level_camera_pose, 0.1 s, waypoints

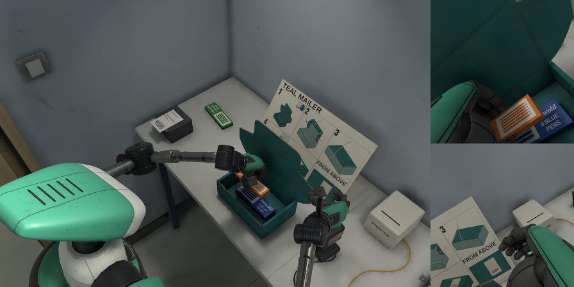R 272 951 629, -12 51 85, 99 15 5, 60, tips 15 9 125, 21 84 126, 4 84 125, -12 85 122, -28 87 110. L 79 1056 758, 0 100 -1, -79 0 -62, 34, tips 15 -21 124, 21 -70 125, 4 -70 125, -13 -70 121, -27 -67 109. Base. Camera 2030, -3 75 66, 100 5 0
R568738407488551585599515505060t500500500i500500500m500500500r500500500l500500500 L520764439500600499421500438034t500500500i500500500m500500500r500500500l500500500 B500500500

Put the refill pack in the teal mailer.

R568738407489551586599515504060m500499500 L522771437501600500425501433020t500479494i500512497m500506499r501503500
